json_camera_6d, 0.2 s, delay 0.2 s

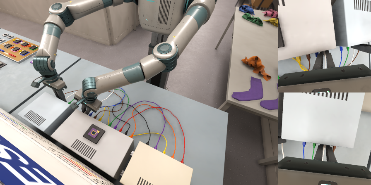R -472 50 777, -8 72 69, -89 -36 27, 13. L -310 116 728, -41 53 74, -82 -57 -5, 12. Base. Camera 729, 1 -62 -78
{"right": {"position": [-0.472, 0.050, 0.777], "rotation": [-0.447, 0.592, -0.671, -0.891, -0.362, 0.274], "gripper": 0.013}, "left": {"position": [-0.310, 0.116, 0.728], "rotation": [-0.394, 0.626, -0.673, -0.821, -0.569, -0.048], "gripper": 0.012}, "base": [0.000, 0.000, 0.000]}

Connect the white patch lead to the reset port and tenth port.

{"right": {"position": [-0.473, 0.051, 0.778], "rotation": [-0.446, 0.581, -0.680, -0.891, -0.361, 0.275], "gripper": 0.027}, "left": {"position": [-0.309, 0.117, 0.729], "rotation": [-0.386, 0.616, -0.687, -0.819, -0.572, -0.052], "gripper": 0.027}, "base": [0.002, 0.000, 0.001]}
